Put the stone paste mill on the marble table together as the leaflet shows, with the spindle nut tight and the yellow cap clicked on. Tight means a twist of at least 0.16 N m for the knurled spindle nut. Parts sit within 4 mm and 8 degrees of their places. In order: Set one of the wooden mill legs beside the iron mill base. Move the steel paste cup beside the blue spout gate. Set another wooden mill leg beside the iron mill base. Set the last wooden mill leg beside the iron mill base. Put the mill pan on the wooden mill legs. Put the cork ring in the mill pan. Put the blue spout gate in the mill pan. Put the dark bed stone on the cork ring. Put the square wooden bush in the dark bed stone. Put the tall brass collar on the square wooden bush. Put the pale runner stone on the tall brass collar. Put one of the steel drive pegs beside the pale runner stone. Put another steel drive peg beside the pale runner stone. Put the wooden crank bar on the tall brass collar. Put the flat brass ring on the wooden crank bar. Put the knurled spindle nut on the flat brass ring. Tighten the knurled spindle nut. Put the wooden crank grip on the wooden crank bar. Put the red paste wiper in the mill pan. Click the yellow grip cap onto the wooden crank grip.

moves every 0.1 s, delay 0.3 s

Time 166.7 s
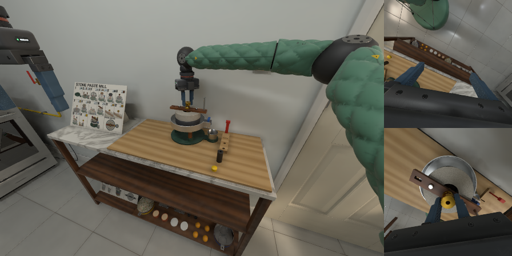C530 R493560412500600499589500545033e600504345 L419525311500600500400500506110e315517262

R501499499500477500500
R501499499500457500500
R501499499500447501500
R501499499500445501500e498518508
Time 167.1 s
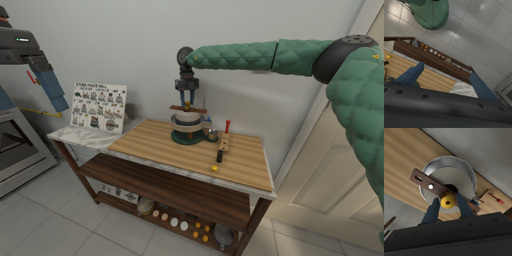C530 R493560413501600499582500558041e601505346 L419525311500600500400500506110e315517262

R501498499500445501500
R501498498500447500500
R501499498500447500500
R501499499500447501500e496515507
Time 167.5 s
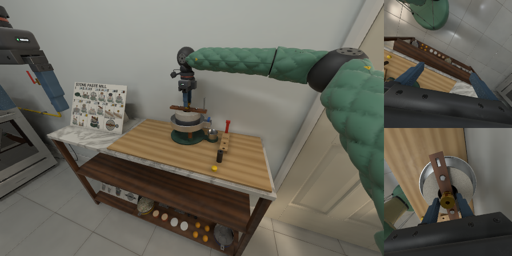C530 R493560413500600499513501599041e602512348 L419525311500600500400500506110e314517262

R501499499499446501500
R501499499500446500500
R501499499500446501500
R501498499500446501500e496513505
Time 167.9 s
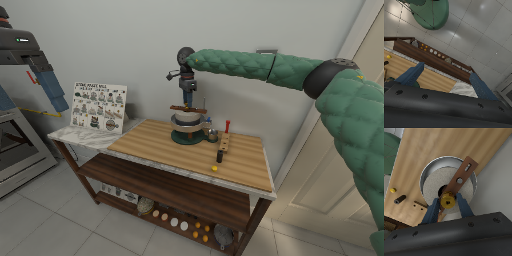C530 R493560412500600499437501578041e603518350 L419525311500600500400500506110e314517262

R501499499500445500500
R500498498500447500500
R500498498500446501500
R501499499500450501500e494511505
